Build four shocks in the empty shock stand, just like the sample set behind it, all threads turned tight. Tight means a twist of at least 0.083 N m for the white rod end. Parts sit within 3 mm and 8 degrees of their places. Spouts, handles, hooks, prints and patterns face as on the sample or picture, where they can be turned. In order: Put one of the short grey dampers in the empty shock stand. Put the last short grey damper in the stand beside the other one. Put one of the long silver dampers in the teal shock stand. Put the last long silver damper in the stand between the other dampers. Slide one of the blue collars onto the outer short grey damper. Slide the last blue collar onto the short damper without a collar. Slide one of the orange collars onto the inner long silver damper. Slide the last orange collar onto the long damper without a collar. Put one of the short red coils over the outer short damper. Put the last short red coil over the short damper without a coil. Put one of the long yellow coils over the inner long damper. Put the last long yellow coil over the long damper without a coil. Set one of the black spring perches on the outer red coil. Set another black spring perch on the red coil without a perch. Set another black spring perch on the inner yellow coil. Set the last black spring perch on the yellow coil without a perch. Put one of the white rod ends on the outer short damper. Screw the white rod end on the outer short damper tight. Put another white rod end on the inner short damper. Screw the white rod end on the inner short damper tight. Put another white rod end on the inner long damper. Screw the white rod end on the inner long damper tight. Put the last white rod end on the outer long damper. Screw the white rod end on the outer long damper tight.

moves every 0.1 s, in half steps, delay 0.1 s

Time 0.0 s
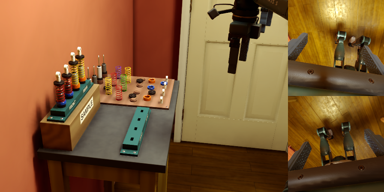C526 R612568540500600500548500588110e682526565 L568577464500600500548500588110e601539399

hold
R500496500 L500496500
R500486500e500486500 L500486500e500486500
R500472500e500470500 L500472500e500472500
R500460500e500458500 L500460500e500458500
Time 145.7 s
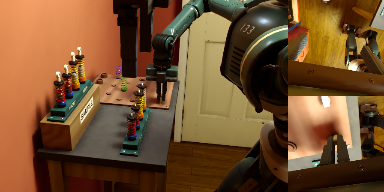C526 R518631519501600500599499485007e563546573 L499541368500600500519500598110e555512326

R499458493500494500500
R494442472499486502500
R489434447500478500500
R485434425500474500500e445454467
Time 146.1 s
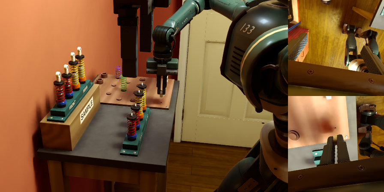C526 R518622516500600500600500492007e563544573 L499541368500600500519500598110e555512326

R481438411500472500500
R475446406500470500500
R471452404498470499500
R468456402498470499500
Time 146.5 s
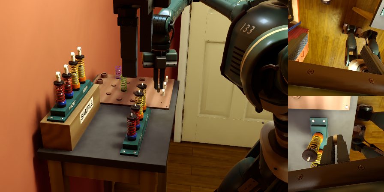C526 R514609497500600500599500513007e549535563 L499541368500600500519500598110e555512326

R464460400500470500500
R460464400499470502500e435474416
R457466401499470502500
R454470402499470502500
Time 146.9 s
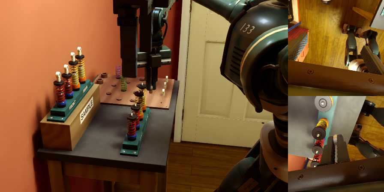C526 R506601476500600500594500534007e534530547 L499541368500600500519500598110e555512326

R454476402500470500500
R453486408498472499500
R457494419499476502500
R467508442499482502500
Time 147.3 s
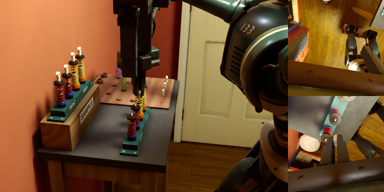C526 R497597456501600500585499553007e524529528 L499541368500600500519500598110e555512326

R480516465499488502500
R491514486500494500500
hold
hold
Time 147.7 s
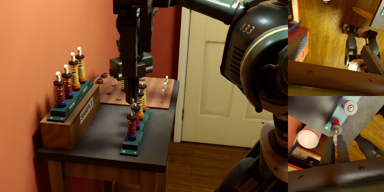C526 R494599450500600500581500559007e520532519 L499541368500600500519500598110e555512326

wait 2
R499514502
R498526504
R501532503
R501526503
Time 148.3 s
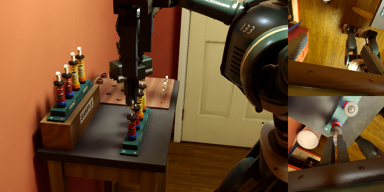C526 R493601450500600500581500559007e520533519 L499541368500600500519500598110e555512326

R499522502e498506499
R500516500e500500500
R500512500
hold
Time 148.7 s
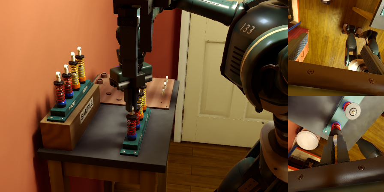C526 R494606450500600500581500559007e519535519 L499541368500600500519500598110e555512326

hold
R499506502500520500500
R499506502500542500500
R499506502500566500500
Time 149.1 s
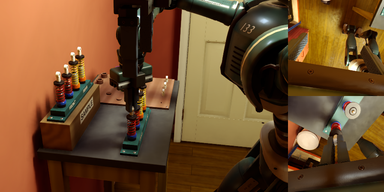C526 R494606450500600500583500555007e519534519 L499541368500600500519500598110e555512326

R499506502499584502500
R500506500501594503500
R500506500502590501500
R499506502500560500500
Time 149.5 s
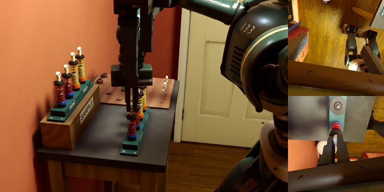C526 R494606450500600499600500504007e520532519 L499541368500600500519500598110e555512326

hold
hold
hold
R498506499502480501517e500498496
